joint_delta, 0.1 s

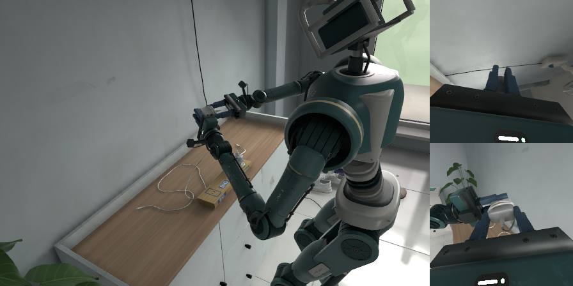R joints 59 48 -74 109 117 0 114, 526 -23 308, 52 85 -1, 81 -50 29, 52. L joints 18 12 -28 105 7 -7 -87, 569 33 315, 81 -49 31, -35 2 94, 14. Torso joints 402. Base. Camera -104 895 809, 49 -71 -50, -84 -53 -8

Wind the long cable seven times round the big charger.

R501501498504503504502514 L500500500500499500499486
